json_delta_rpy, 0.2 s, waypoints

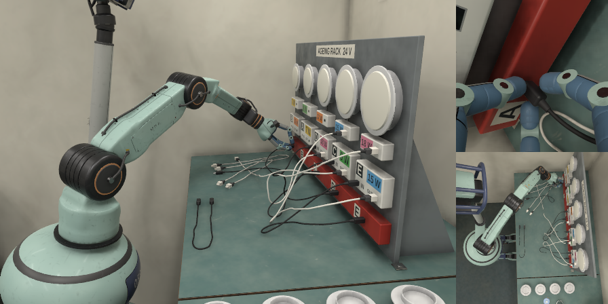R 580 507 867, 79 -6 -62, -61 5 -79, 18, tips 0 -15 144, 16 7 145, -17 7 145. Base. Camera 251 -834 1252, 6 96 -29, 100 -7 -4

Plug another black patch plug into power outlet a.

{"arm": {"position": {"x": -0.3, "y": 0.0, "z": 0.2}, "grip": 0.20, "thumb": {"thumb_x": 0.0, "thumb_y": -6.4, "thumb_z": 2.9}, "index": {"index_x": 3.0, "index_y": 4.0, "index_z": 2.0}, "middle": {"middle_x": -2.0, "middle_y": 4.0, "middle_z": 2.0}}}
